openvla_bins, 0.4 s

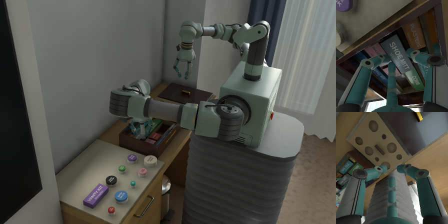R 85 -193 1765, -6 85 52, 99 9 -5, 26, tips 0 -21 147, 18 10 147, -18 10 147. L -115 107 1584, 4 86 50, -90 -18 39, 28, tips 0 43 147, 10 -6 147, -10 -6 147. Base. Camera 985, 5 -85 -52

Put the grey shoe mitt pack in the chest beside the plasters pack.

128 128 128 128 128 128 47 128 128 128 128 128 128 128 128 128 126 133 129 128 129 127 45 128 128 128 128 128 128 128 128 128 128 128 128
